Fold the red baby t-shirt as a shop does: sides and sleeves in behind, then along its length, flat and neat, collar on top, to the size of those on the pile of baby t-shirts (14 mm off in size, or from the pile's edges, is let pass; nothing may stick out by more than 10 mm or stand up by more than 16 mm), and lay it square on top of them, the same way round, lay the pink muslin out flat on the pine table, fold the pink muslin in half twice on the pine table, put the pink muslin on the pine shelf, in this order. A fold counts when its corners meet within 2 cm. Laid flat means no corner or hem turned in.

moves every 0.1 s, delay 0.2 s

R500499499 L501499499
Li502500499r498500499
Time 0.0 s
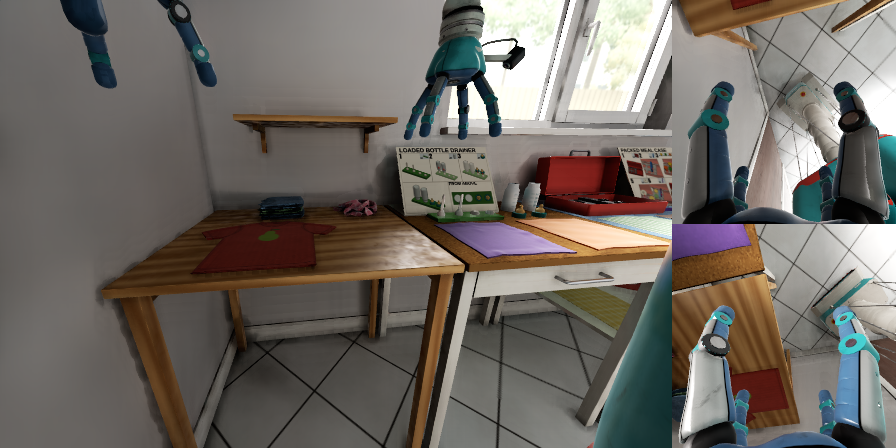C518 R547490357500600501426500433126t500427623i572500623m500572623r428500623e609443320 L455481300500600500574501567126t500573623i573500623m500427623r427500623e418447241 E459518

Li508500496r492500496
R501498500 L500498500i514500492r486500492
Li519500488r481500488
Li514500491r486500491
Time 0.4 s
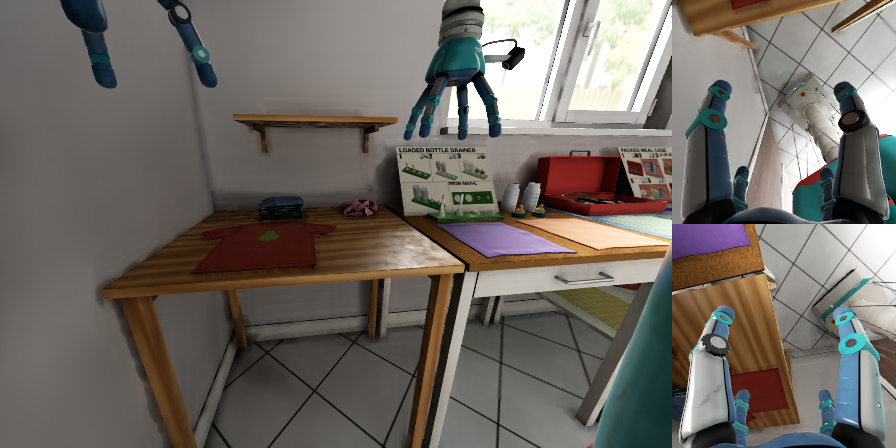C518 R546490357500600500426500433126t500427623i572500623m500572623r428500623e609444320 L455481300500600500574501567126t500573623i577500621m500427623r423500621e418447241 E459518

Li510500492r489500492
Li505500496r495500496
Li504500497r497500497
Li502500499
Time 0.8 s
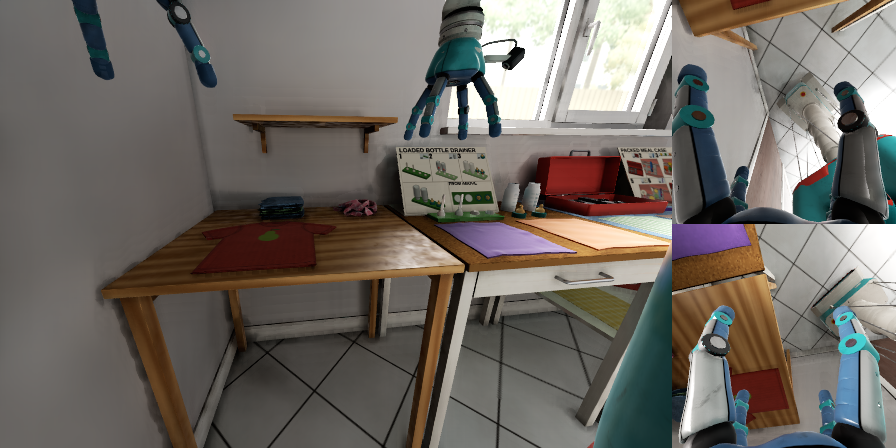C518 R547490357500600500426500433126t500427623i572500623m500572623r428500623e609444320 L455481300500600500574501567126t500573623i593500610m500427623r406500610e418447242 E459518

Ri502500499r498500499
Ri509500496r491500496
Ri512500494r488500494
Ri520500487r480500487 Lr500500501
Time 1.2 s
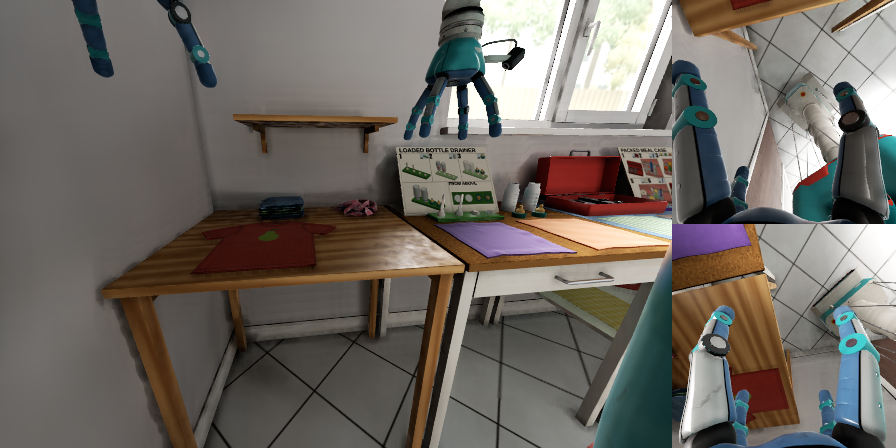C518 R547490357500600500426500433126t500427623i573500623m500572623r427500623e609444320 L455481300500600500574501567126t500573623i596500608m500427623r404500608e418447242 E459518

hold
hold
Ri506500496r494500496
hold
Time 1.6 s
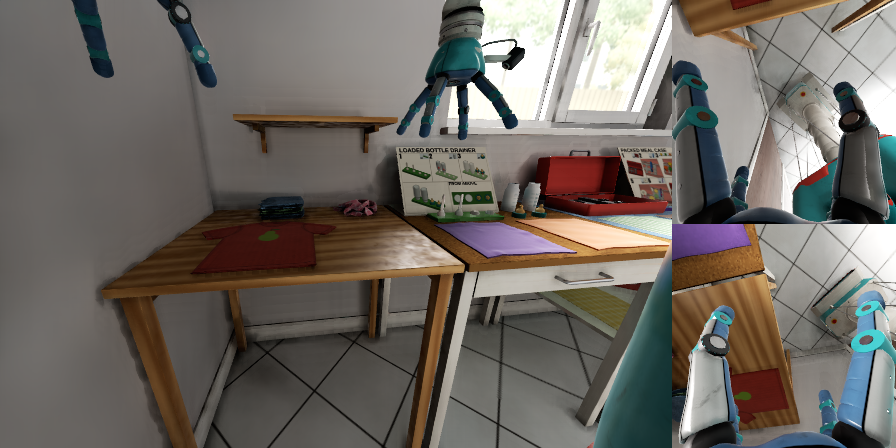C518 R547490357500600500426500433126t500427623i592500612m500572623r408500612e609444320 L455481300500600500574501567126t500573623i596500609m500427623r404500608e418447242 E459518

hold
Lr500500499 B500500498
B500500493
Lr499500499 B501500484
B502500475
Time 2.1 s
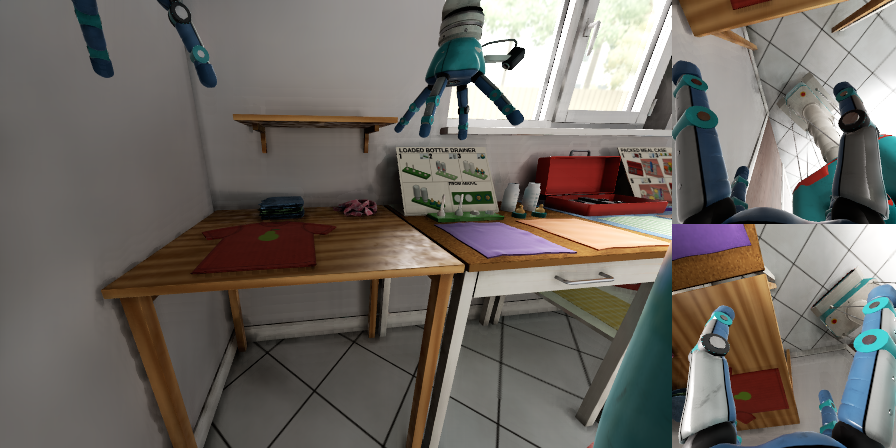C518 R547490357500600500426500433126t500427623i596500608m500572623r404500608e609444320 L455481300500600500574501567126t500573623i596500609m500427623r405500609e418447242 E459518

R502498498 B502499467
B502498461
L501499500 B502497455
R501499500 B503495448
